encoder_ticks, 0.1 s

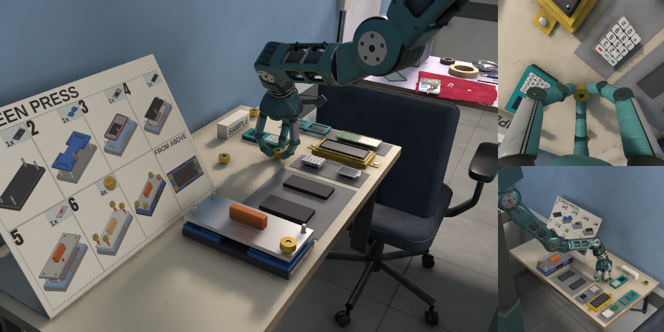R joints 37 27 50 -40 -63 -102, 414 -330 861, 0 0 -100, 18 98 0, 21, tips 0 -18 151, 17 10 152, -17 10 152. Torso joints 839. Base. Camera 312 689 1392, 14 -86 -49, -98 -18 3
2467,2355,2618,1589,1328,889,21,0,-18,151,17,10,152,-17,10,152,839,0,0,2048

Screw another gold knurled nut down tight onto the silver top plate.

2464,2312,2789,1631,1252,769,6,0,-11,148,4,2,146,-4,2,145,839,0,0,2048
